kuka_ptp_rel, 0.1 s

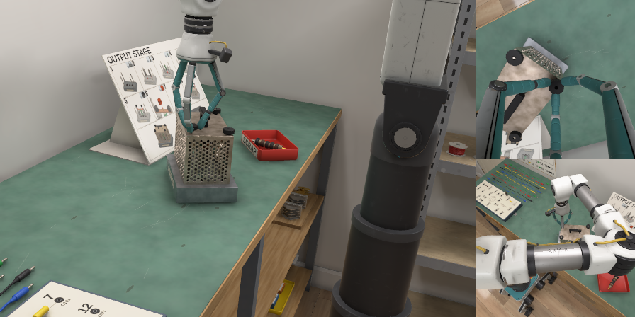R joints 79 51 -96 106 -101 78 -162, 445 -182 180, 0 -1 -100, 79 61 -1, 19, tips 0 -15 198, 14 8 199, -14 8 198. Torso joints 543. Base. Camera 8 906 560, 27 -89 -36, -94 -32 9

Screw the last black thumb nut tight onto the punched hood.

GRIP(4.3)
